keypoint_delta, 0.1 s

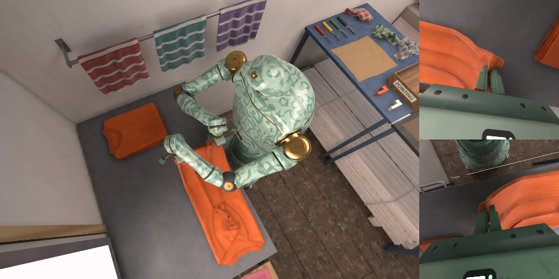R 43 1049 401, 0 100 0, 46 0 -89, 5. L -142 1049 315, 0 100 0, -46 0 89, 8. Base. Camera 1996, 1 93 37, 100 -1 0

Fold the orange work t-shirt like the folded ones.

R508483483502501496498501504 L508484483502499496498499504 B500500500
